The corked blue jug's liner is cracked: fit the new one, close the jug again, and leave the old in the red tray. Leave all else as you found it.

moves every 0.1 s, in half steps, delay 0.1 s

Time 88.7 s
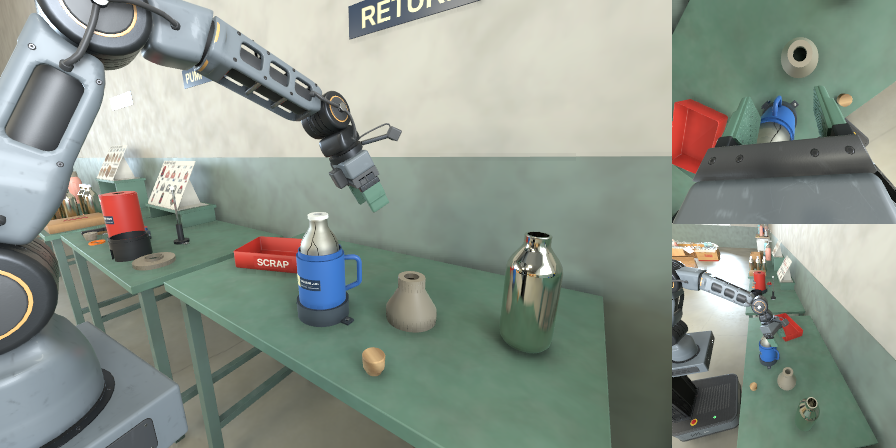C516 R515531408551584518529502404067e428462343

R409466514509494467500
R407476513509494469500
R413492514508494473500
R425510517507496477500
R455532519506498483500
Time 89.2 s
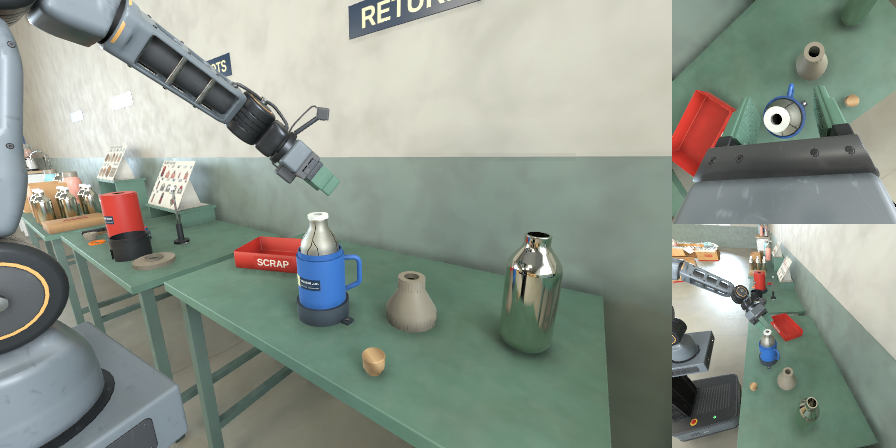C516 R491525412571565527535500406067e413458333

R488546518505498487500
R511552515504498493500
R522546513
R521534508
R513524505
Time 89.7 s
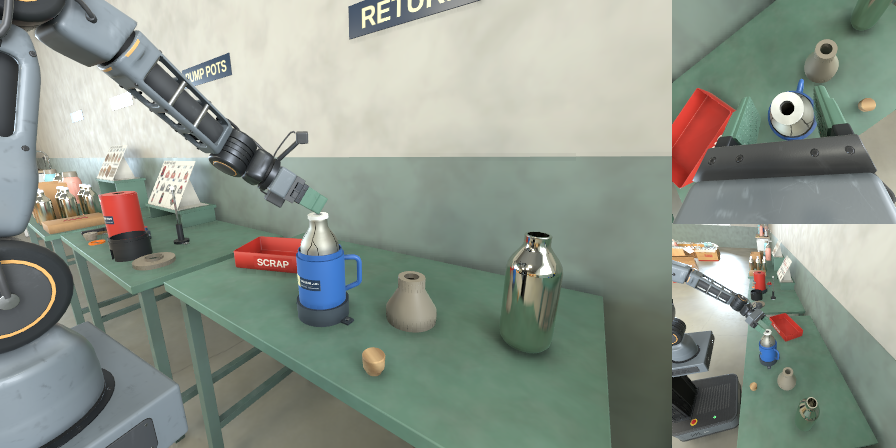C516 R490537416575558530537500407067e417460341

R506512501
R504506501
hold
hold
hold
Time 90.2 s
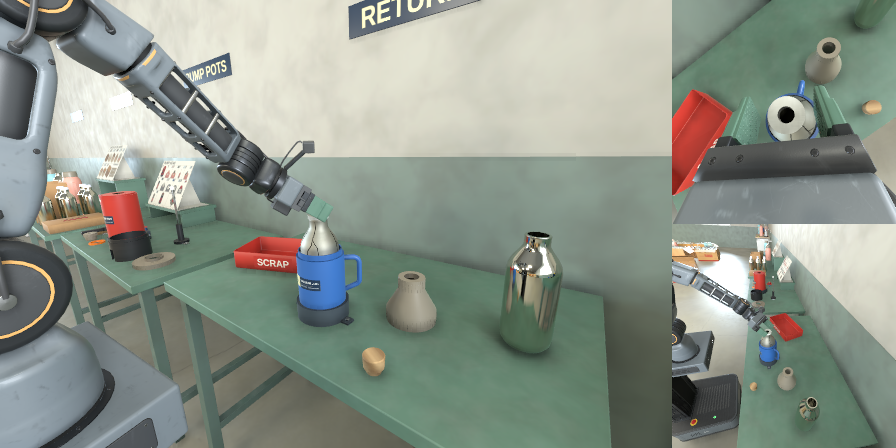C516 R491540416575559530537500407067e418460342

hold
hold
R502500500500500500495
R502498500
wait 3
R500500498500500500495
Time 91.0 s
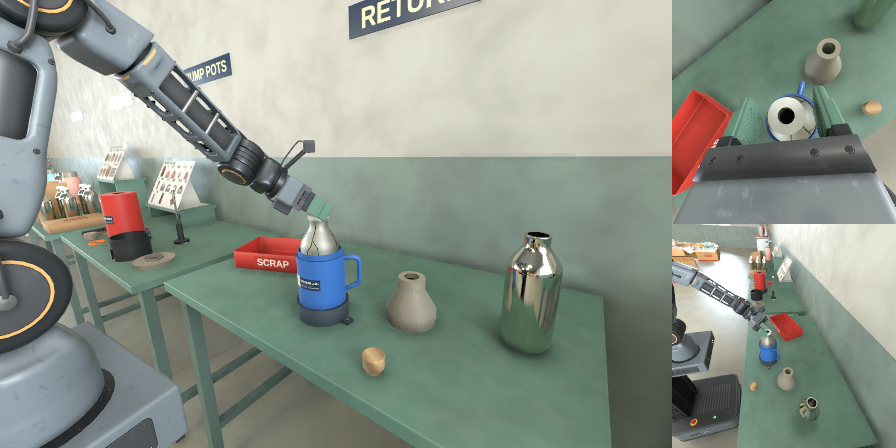C516 R491539416575559530537500407062e418460342

hold
R500500500500500500495
hold
R500500500500500500495
hold
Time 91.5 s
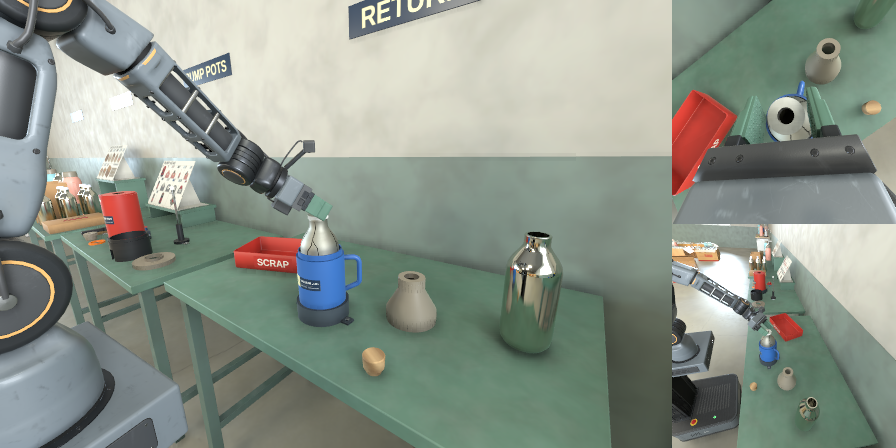C516 R491539416575559530537500407047e418460342

R500500500500500500495
hold
R500498500
R500488500
R500474502500500500495
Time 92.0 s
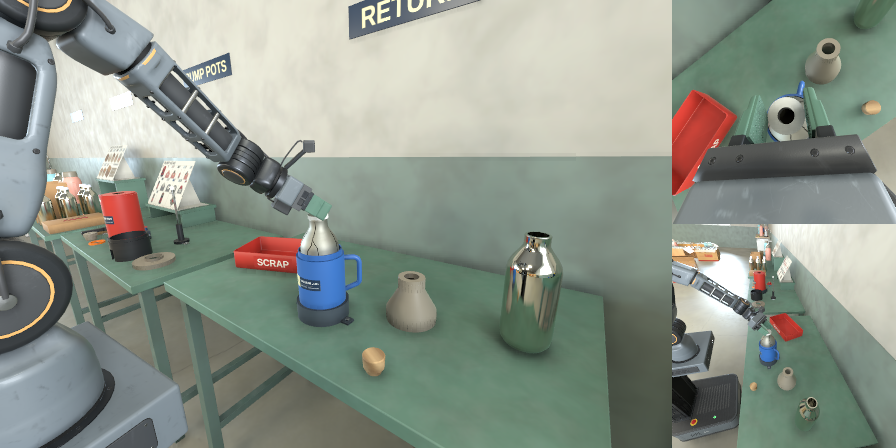C516 R491539416575559530537500407045e418460342

R492462509500498500500
R480458518500496500500
R459470540500494500500
R442488561500492500500
R432514571500488500500
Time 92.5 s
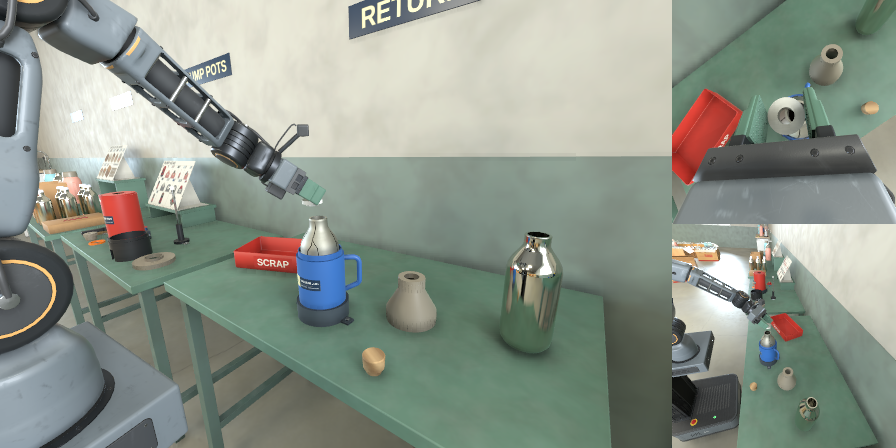C516 R485530423574559532540500408045e415459341

R430536571500486500500
R435554566500486500500
R440566561500486500500
R448578552500484500500
R456586546500484500500
